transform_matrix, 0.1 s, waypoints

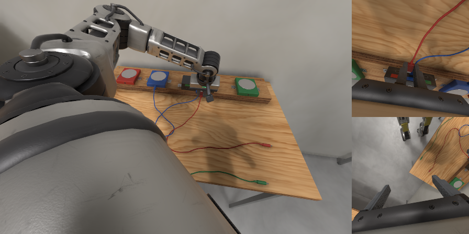R 379 -139 478, 0 0 -100, 0 100 0, 110. L 466 365 82, 27 26 -93, -70 72 0, 16. Base. Head 53 52. Camera 85 60 509, 37 49 -79, 80 -60 0
right matrix: -1.000 0.001 0.000 0.379 0.001 1.000 0.001 -0.139 0.000 0.001 -1.000 0.478; gripper: 0.110
left matrix: -0.665 -0.697 0.268 0.466 -0.648 0.717 0.257 0.365 -0.371 -0.003 -0.929 0.082; gripper: 0.016
base: 0.000 0.000 0.000
head: 0.922 0.905

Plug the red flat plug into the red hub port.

right matrix: -1.000 0.001 0.000 0.379 0.001 1.000 0.001 -0.139 0.000 0.001 -1.000 0.477
left matrix: -0.659 -0.703 0.267 0.497 -0.654 0.711 0.258 0.353 -0.372 -0.004 -0.928 0.069; gripper: 0.000
head: 0.910 0.902
